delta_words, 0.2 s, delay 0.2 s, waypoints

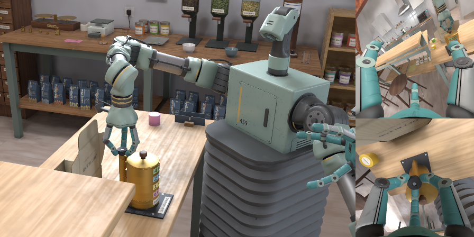R -145 621 1161, -1 100 0, 88 0 47, 25, tips 0 -21 147, 17 9 146, -18 11 146. L 324 456 885, -100 7 3, 3 4 100, 142, tips 0 82 147, 71 -41 147, -71 -41 147. Base. Camera 801, 2 40 92, 100 -4 0

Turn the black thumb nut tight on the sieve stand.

R right 1 near 1 cw 23 close 14t500512495i487494494m512490494 L near 1 tipaway 0 B499500500
